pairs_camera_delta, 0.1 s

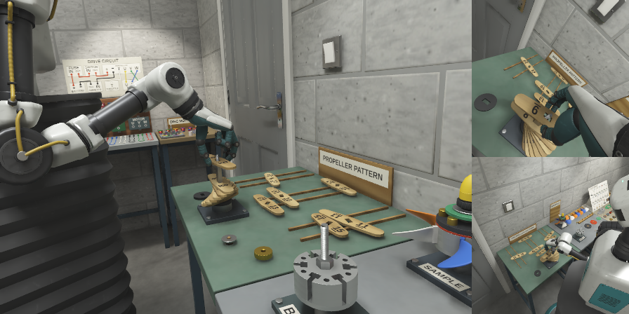R -45 4 778, 9 96 25, 88 -19 43, 32, tips 15 22 124, 24 70 125, 6 70 125, -10 43 56, -22 42 51. Base. Camera 322, -7 -97 -22

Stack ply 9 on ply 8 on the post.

position x=+1 y=+11 z=+3 rotation rx=+0.0 ry=+0.0 rz=-0.1 grip=-15 thumb thumb_x=+2 thumb_y=+16 thumb_z=-3 index index_x=-1 index_y=-9 index_z=-2 middle middle_x=+0 middle_y=-8 middle_z=-3 ring ring_x=+0 ring_y=+0 ring_z=+0 little little_x=+0 little_y=+0 little_z=+0 | base forward=+0 left=+0 turn_left=+0.0
